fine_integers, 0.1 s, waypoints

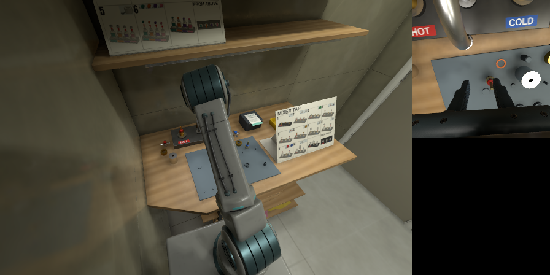R 585 -68 126, 0 0 -100, 0 -100 0, 40. Base. Head -17 46. Camera 0 127 772, 67 -20 -72, -29 -96 0
58539,-6783,12590,-31405,36,-39,4000,0,0,0,-2929,8016

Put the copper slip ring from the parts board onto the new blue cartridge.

58554,-11269,9680,-31411,6,-20,4000,-2,0,2,-2929,8015
